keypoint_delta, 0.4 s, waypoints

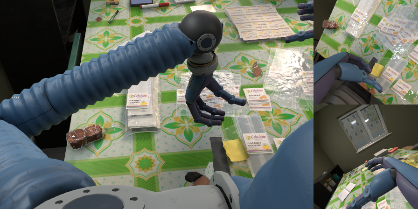R 319 391 691, -83 25 49, 49 -8 87, 116, tips 15 -27 139, 23 111 142, 6 111 142, -11 111 137. L 152 553 566, 68 72 -12, 71 -69 -13, 45, tips 25 -1 144, 23 -60 142, 6 -63 142, -10 -65 137. Camera 698, -2 68 73, 100 4 0

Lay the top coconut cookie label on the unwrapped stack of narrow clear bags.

R500500500500501501501500501 L501501500498503501504497500t500500500i500500500m500499500
